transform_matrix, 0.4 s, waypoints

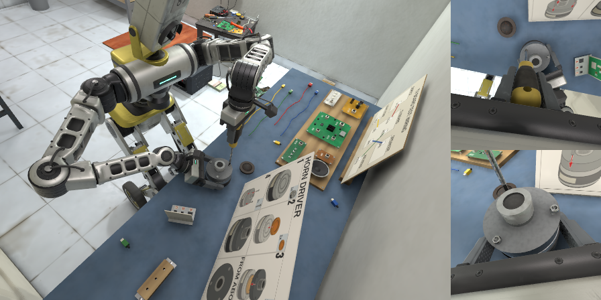R 440 -51 804, 57 65 -50, 75 -66 0, 92. L 452 -15 991, 1 0 -100, 15 -99 1, 32. Base. Camera 749 -440 1538, -39 51 -77, 71 69 10
right matrix: 0.326 0.753 0.571 0.440 0.375 -0.658 0.653 -0.051 0.868 0.001 -0.497 0.804; gripper: 0.092
left matrix: 0.988 0.151 0.010 0.452 0.151 -0.988 -0.004 -0.015 0.009 0.005 -1.000 0.991; gripper: 0.032
base: 0.000 0.000 0.000

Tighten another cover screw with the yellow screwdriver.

right matrix: 0.325 0.755 0.570 0.440 0.376 -0.656 0.655 -0.050 0.868 0.001 -0.497 0.804; gripper: 0.088
left matrix: 0.836 -0.548 0.002 0.453 -0.548 -0.836 -0.003 -0.013 0.003 0.002 -1.000 0.992; gripper: 0.018
